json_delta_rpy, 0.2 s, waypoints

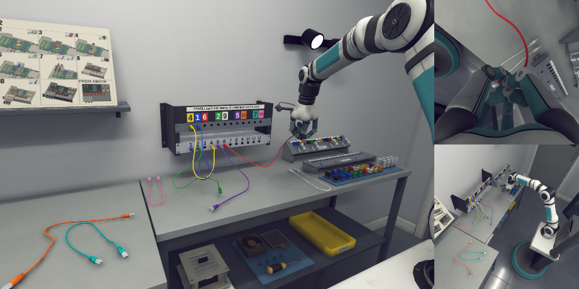R 675 -236 1087, 22 -11 -97, -7 -99 10, 7, tips 0 1 138, -14 4 115, 6 15 140, -7 16 140, 21 7 90. Base. Camera -11 447 1308, 87 -40 -27, -41 -91 2

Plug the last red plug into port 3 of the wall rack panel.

{"arm": {"position": {"x": -2.8, "y": -1.6, "z": -23.4}, "rotation": {"roll": -1.9, "pitch": 3.1, "yaw": 15.5}, "grip": 0.02, "thumb": {"thumb_x": 0.0, "thumb_y": 16.0, "thumb_z": -16.1}, "index": {"index_x": -4.4, "index_y": 1.6, "index_z": -7.2}, "middle": {"middle_x": -3.5, "middle_y": -10.9, "middle_z": -5.4}, "ring": {"ring_x": 2.2, "ring_y": -12.3, "ring_z": -5.4}, "little": {"little_x": -0.8, "little_y": -0.8, "little_z": 3.4}}}
